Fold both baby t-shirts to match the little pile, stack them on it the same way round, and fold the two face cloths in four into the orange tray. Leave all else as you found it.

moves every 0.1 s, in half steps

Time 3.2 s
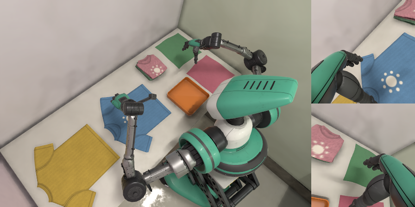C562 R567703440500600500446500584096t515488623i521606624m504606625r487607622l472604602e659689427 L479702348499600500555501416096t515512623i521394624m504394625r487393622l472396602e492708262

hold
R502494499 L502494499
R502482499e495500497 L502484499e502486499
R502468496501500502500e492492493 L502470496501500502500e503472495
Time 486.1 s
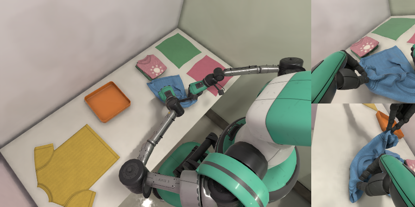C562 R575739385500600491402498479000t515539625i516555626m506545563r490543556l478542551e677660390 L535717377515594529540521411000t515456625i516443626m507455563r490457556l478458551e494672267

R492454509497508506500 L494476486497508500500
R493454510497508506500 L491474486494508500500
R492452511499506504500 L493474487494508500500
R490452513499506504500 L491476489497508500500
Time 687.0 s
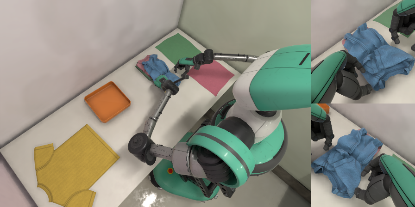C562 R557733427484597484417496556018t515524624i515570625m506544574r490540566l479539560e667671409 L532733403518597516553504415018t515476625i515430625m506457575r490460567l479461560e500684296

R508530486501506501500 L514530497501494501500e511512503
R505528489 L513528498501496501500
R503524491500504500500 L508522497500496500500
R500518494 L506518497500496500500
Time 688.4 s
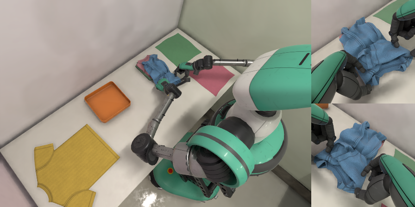C562 R557739425483597485419495559018t515524624i515570625m506544574r490540566l479539560e668674407 L534739403517597517556505418018t515476625i515430625m506457575r490460566l479461560e503687297

hold
R497502500 L499502501
R496504499 L496504501
R496506499 L496506501
R496506501 L496508501
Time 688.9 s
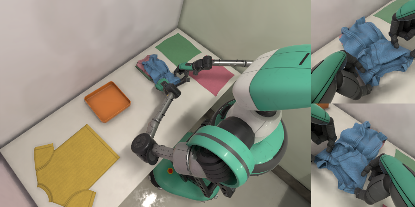C562 R557740424483597484419495559018t515524624i515570625m506544574r490540566l479539560e668675407 L534740403517597517556505418018t515476625i515430625m506456575r490460566l479461560e504687297

R496506501i500501500 L497508503
R496504501t500505500i500497500m500500499r500500499l500500499 L497506503
R497502500t501509499i501493499m500500497r500500497l501500497
Ri501492498
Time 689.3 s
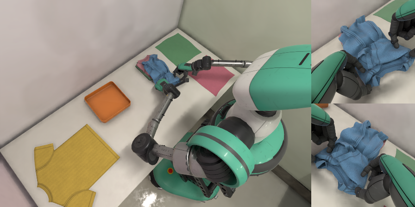C562 R556741425483597485419495559013t515528624i516567625m506544573r490540565l479539559e667676406 L533741404517597517556505418018t515476625i515430625m506457575r490460566l479461560e504688297

Ri500494499m500500497r500500497
Rt500501500i500499500m500500497r500500497l501500497
Rt499499500i499502501m500500497r500500497
Rt499498501m500500497r500501498l500501498
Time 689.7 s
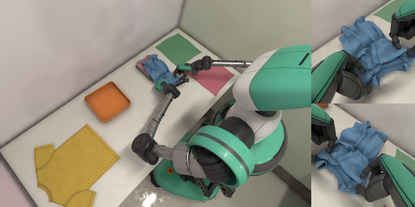C562 R556741425483597485419495559007t516532623i516564624m506544569r490540561l479539555e667676406 L533741404517597517556505418018t515476625i515430625m506457575r490460566l479461560e504688297

R499502499t499498501i499502501m500500499 L500502500
R499506499t500498501m500500501r500501501l500500501 L500504500
R499508499m500500503r500500502l500500502 L503506500
R499508499m500500503r500500503 L501506501
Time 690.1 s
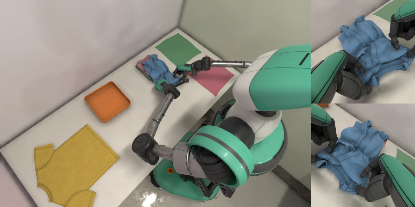C562 R556742424483597485419495558010t515529624i515565625m506543570r491541562l479540556e666677406 L533742404517597517556505418018t515476625i515430625m506457575r490460566l479461560e504688297

R499506499m500500503l500500502 L501506501
R500506500 L501506501
R501508499 L501506501
R500508497m500500501r500500501l500500501 L500506500
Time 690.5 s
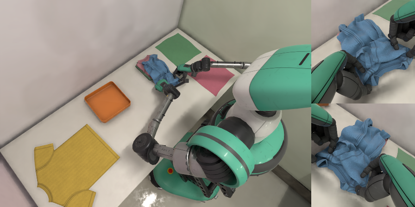C562 R556743424483597485419495558010t515529624i515565625m507543572r490541564l479540558e666678406 L533743404517597517556505418018t515476625i515430625m506457575r490460566l479461560e505688297

R499508499 L500506500
R499508499 L501506499
Li499500500
hold
hold
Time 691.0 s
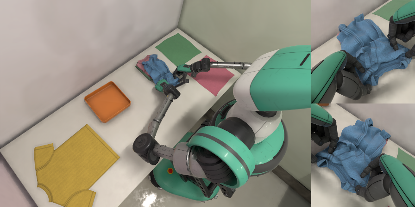C562 R555744424483597485419495558010t515530624i515565625m507543572r490541565l479540558e666678405 L534743404517597518556505418017t514475624i515430625m506457575r490460566l479461560e505689297

Rt500506499i501494499 L500506500t501495500i500505500
Rt501517495i502484495m500500498r500500498l500500498
Rt502526490i504474490m500500497r499500497 Li500505500
Rt502525489i504475489m500500497l501501498 Lt500495500i500506500
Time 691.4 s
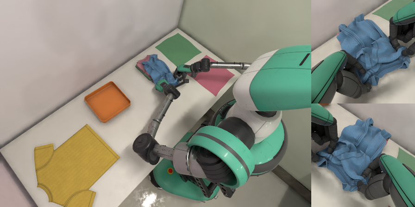C562 R555744424483597485419495558000t516540622i516555623m507543570r490541562l478540557e666679405 L534743404517597518556505418011t515472625i515434626m506457574r490460566l479461560e505689297

Rm500500497r500500497l501501498 Lt500495500
R500504500t502521490m500500497r500500497l501501498 Li501506500
R499506499t502522490i503479490m500500497l500500498 Lt500495500i501507500
Rt501522490i502478489m500500497r500501497l500500498 Lt500495500i501507500
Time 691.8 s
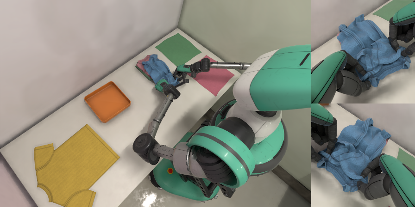C562 R555744424482597485419495559000t517540622i517555623m507543567r490541560l479541554e666679405 L534743404517597518556505418004t516467625i516439626m506457575r490460566l479461560e505689297

Rt502523490m500500497l500500498 L500508500t500495500i501507500
Ri504477489r500501497l500501498 Lt500494499i501508499
Rm500501498l500501498 L501508499t499494499i500504499
R500508500t502524489r500501498 Lt499493500
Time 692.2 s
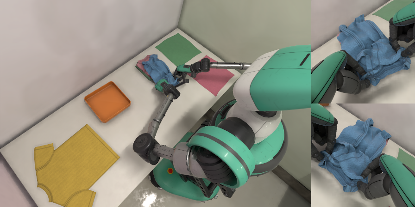C562 R555744424482597485419495558000t516540622i517555624m507544564r490542557l478542552e666679405 L534743405517597518556506418000t515463625i516442627m506457575r490460566l479461560e505689297

Ri504476488
Rm500501499 L500508497t500493499
R503508500 Lt500491499
Rt502525488 Lt501491497i502510497
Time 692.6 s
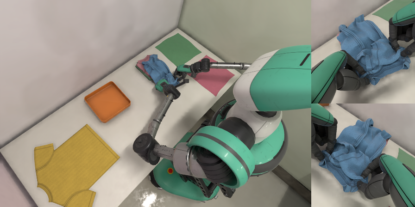C562 R555744424482597485419494558000t516540622i517555624m507545563r490542556l478542551e666679405 L534743405517597518556506418000t515460626i515441627m506457575r490460566l479461560e505689297

Lt502480492i504521492m500500497r500500498l500500498
Lt503467485i506534485r500500497
R501506501 Lt503464483i506537482m500500497l501500497
Lm500500497r500500497
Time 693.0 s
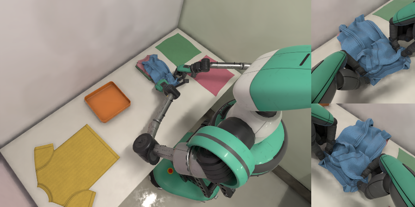C562 R555744424482597485419494558000t516540622i517555624m507545563r490542556l478542551e666679405 L534743405517597518556506418000t516459626i517444627m506456571r490460563l479461557e505689297

R500508500 Lm500500497r500500497l501500498
Lm500500497l500500498
Lm500500497r500500497l500500498
Lm500500497l500500498
Lm500500497r500499497l500499498
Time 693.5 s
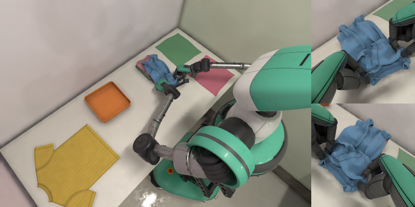C562 R555744424482597485419494558000t516540622i517555624m507545563r490542556l478542551e666679405 L534743405517597518556505418000t515459626i516444627m506456567r490460560l479461554e505689297

Lm500500497l500499498
Lm500500497r500499498l500499498
Lm500499498r500499498l500499498
hold
Lm500499499r499499499l500499499
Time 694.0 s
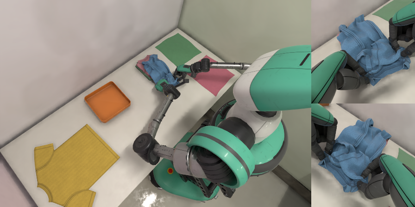C562 R555744424482597485419494558000t516540622i517555624m507545563r490542556l478542551e665679405 L534743405517597518556505418000t515459626i516444627m506455563r490458556l478458551e505689297

Lr499498499
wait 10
R503502500 L500504497
R504496499 L501500496
R504488499500502500500 L503494494
R504480496 L504486493500500500500
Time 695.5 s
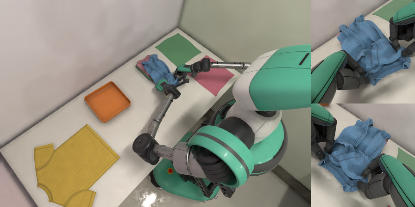C562 R556743424483597485419495559000t516540622i517555624m507545563r490542556l478542551e666678405 L534742404517597518556505418000t515459626i516444627m506455563r490457556l478458551e505689297

R506476494 L507480493501500501500
R508474491501500501500 L508478491
R510474493 L508478491501500501500
R508474491501500501500 L510478490
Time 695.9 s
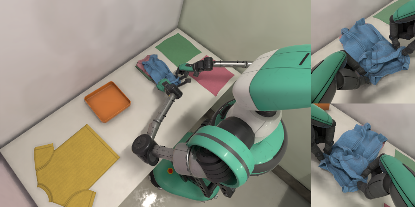C562 R557738422482597486420494559000t516540622i517555624m507545563r490542556l478542551e669675406 L535738402516597519557506418000t515459626i516444627m506455563r490457556l478458551e504688296

R510476490 L511478488501500501500
R513478487501500501500 L511478488
R514478488 L511478486501500501500
R513478487501500501500 L511478486501500501500
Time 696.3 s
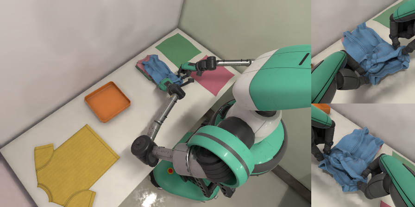C562 R560733420481597487420492559000t516540622i517555624m507545563r490542556l478542551e672670406 L538734400515597520556508418000t515459626i516444627m506455563r490457556l478458551e503688295

R513480487501500501500 L511480486501500501500
R513482487 L513482487
R510486487 L511486488501500501500
R507490490501500501500 L508490491e496494499
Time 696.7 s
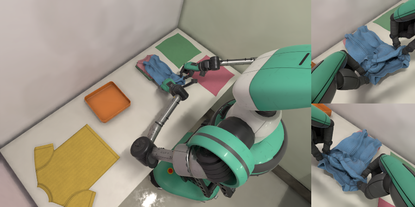C562 R562730418480597487420491559000t516540622i517555624m507545563r490542556l478542551e675666407 L540730398514597521557509418000t515459626i516444627m506455563r490457556l478458551e503688293

L504494496
R503500497
hold
hold
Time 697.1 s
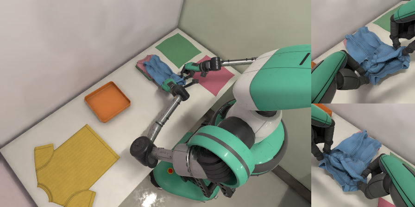C562 R563729417479597488420490560000t516540622i517555624m507545563r490542556l478542551e676665407 L541729397514597521556509418000t515459626i516444627m506455563r490457556l478458551e503687293

R500498500
hold
hold
R499490501 L500490500
R497482503 L497482503
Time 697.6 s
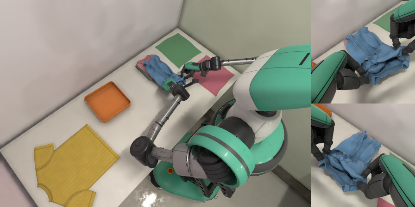C562 R562728418479597488420490559000t516540622i517555624m507545563r490542556l478542551e676665407 L540728397514597521556509418000t515459626i516444627m506455563r490457556l478458551e502687293

R494470506 L494470506
R492466509 L494464509503500500500
R489460512499498501500 L492458511
R487458513 L487458513
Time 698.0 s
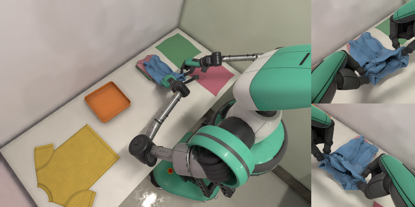C562 R561721419479597487420490559000t516540622i517555624m507545563r490542556l478542551e675662408 L539721399514597522557510418000t515459626i516444627m506455563r490457556l478458551e501686295

R486458514 L486460514
R485460516 L485462516
R481462520 L482462519e489480517
R479462522499500499500 L479462522499500499500e488476519
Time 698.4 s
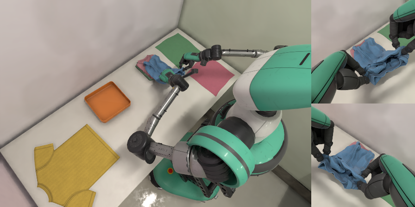C562 R557713423479597487420490559000t516540622i517555624m507545563r490542556l478542551e673662410 L535713402514596522557510418000t515459626i516444627m506455563r490457556l478458551e500682298

R476464524 L476464524
R474466527499500499500 L474466527497500497500
R472470529 L472470529
R472472529499500499500 L471472530499500499500
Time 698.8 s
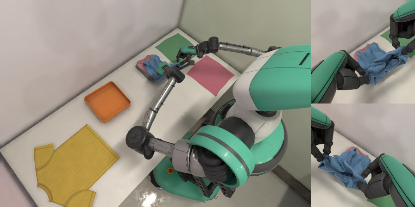C562 R551706428480597486419492559000t516540622i517555624m507545563r490542556l478542551e667666412 L530707408516597520557508418000t515459626i516444627m506455563r490457556l478458551e498678302

R472478529 L471478530
R471484530499500499500 L471484530
R469488532 L469488532500500500500
R468488533 L468488533
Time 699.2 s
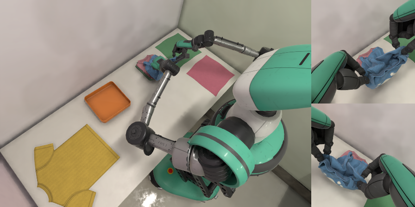C562 R545703434481597485419493559000t516540622i517555624m507545563r490542556l478542551e659671414 L524703414516597520557507418000t515459626i516444627m506455563r490457556l478458551e498675306

R468492533 L465490533
R467494535 L467492532
R467494535 L468494533e500482520
R468496533501502501500 L468496533
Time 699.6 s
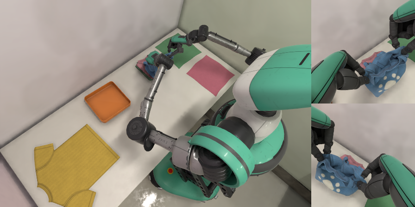C562 R538702441481597485419493559000t516540622i517555624m507545563r490542556l478542551e650674416 L517702421516597520557507418000t515459626i516444627m506455563r490457556l478458551e499673309

R469502532 L467502535501500501500
R471506533 L468504533
R469510534503500503500 L468510533503500503500
R468514533 L468512530
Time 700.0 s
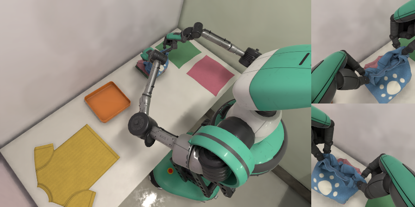C562 R531704448480597486420492559000t516540622i517555624m507545563r490542556l478542551e642676417 L510704428515597520556508418000t515459626i516444627m506455563r490457556l478458551e500671313

R469518532503500503500 L468518530504500501500
R471518530503500503500 L471518530504500501500
R472520529503502503500 L472522529504498501500
R474520527504502504500 L474522527503498503500
